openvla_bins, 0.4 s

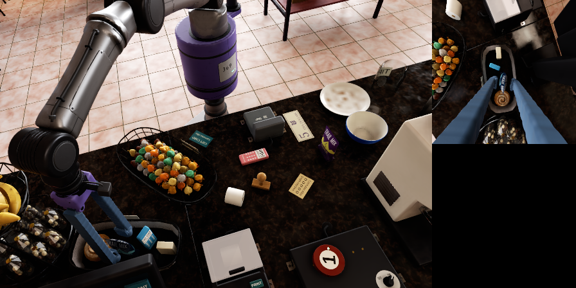R -288 287 841, 7 66 75, -26 74 -63, 52. Camera 1847, -9 -59 -80

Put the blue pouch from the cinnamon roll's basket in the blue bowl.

128 128 128 128 128 128 16
